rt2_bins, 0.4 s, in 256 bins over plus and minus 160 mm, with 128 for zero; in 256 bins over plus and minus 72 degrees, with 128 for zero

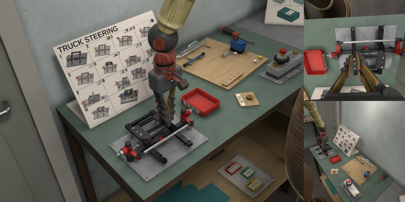R 446 340 958, 0 0 -100, -8 100 0, 13. Base. Camera -200 773 1621, 68 -40 -61, -55 -83 -7

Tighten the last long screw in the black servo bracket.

0 129 126 128 128 128 168 240 128 128 128
